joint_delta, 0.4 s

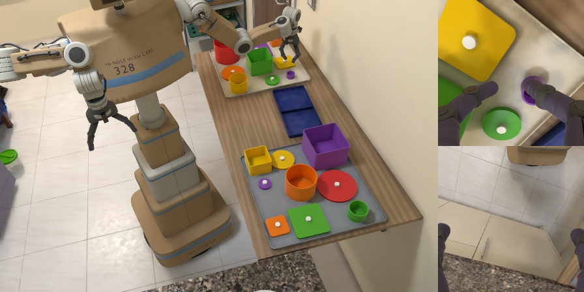R joints 127 27 -103 109 -84 32 79, 352 -207 1242, 0 0 -100, 0 100 0, 126, tips 0 -74 146, 0 74 147. L joints -2 36 75 71 36 -109 89, 44 734 978, 0 1 -100, 93 36 0, 27, tips 0 23 146, 0 -21 146. Torso joints 669. Base. Camera 1287 -241 2095, -62 27 -74, 48 87 -9

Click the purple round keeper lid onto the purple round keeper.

R502500504508500501508500 L500501506496498502496499i500500500 B562465500
